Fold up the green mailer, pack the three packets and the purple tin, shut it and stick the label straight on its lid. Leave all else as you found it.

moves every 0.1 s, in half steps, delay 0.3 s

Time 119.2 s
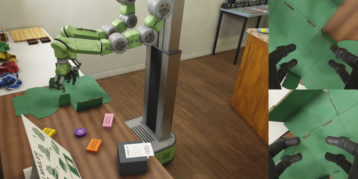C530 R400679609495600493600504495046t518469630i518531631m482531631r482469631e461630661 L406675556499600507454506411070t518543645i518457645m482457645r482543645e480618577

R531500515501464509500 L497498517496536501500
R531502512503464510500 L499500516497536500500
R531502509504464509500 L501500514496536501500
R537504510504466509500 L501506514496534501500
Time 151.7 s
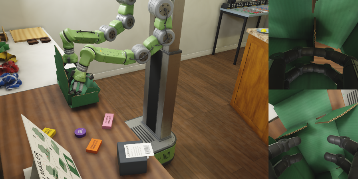C530 R405680598500600500600500500045t519471631i518532632m482529631r482470630e458627653 L414684547459588477550500413000t518505629i518495629m482496630r482505630e512638588

R493496510500538500500t500496497i500508496m500511504r500490504
R493498510500538500500t500496500i500510500m500513508r500487508
R493498510500536500500t500491501i500516502m500518507r500482507
R494500512500536500500
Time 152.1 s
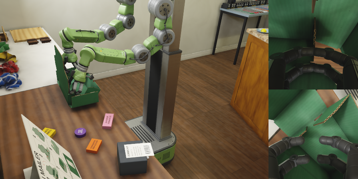C530 R403679600500600500596500472014t519482629i518511628m482509622r482491622e458626654 L414684547459588477550500413000t518505629i518495629m482496630r482505630e512638588

R495500511500538500500t500497500
R494500509500538500500
R494500509500536500500
R496502508500536500500
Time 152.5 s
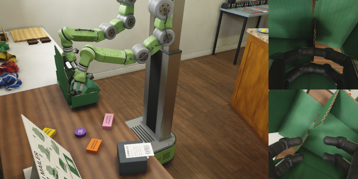C530 R401679603500600500585500447041t519472630i518528630m482528630r482472630e458625655 L414684547459588477550500413000t518505629i518495629m482496630r482505630e512638588

R497504507502538499500
R497504507502538499500
R495508506500534500500
R494536509500520500500
